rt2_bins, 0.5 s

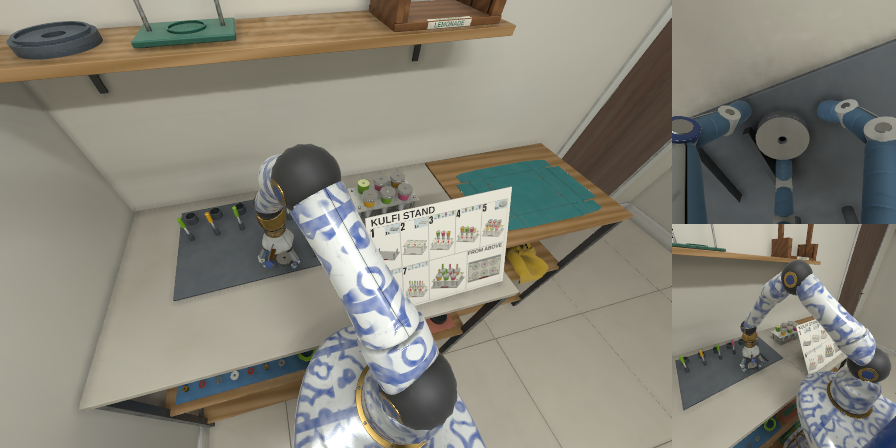R 509 187 24, -1 0 -100, 75 66 -1, 70, tips 0 -43 147, 37 22 146, -37 22 147. Base. Head -14 50. Camera 15 133 764, 62 -15 -77, -23 -97 0

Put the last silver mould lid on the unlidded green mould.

0 128 128 128 128 128 128 155 128 135 128 123 125 128 134 124 128 128 128 128 128 128
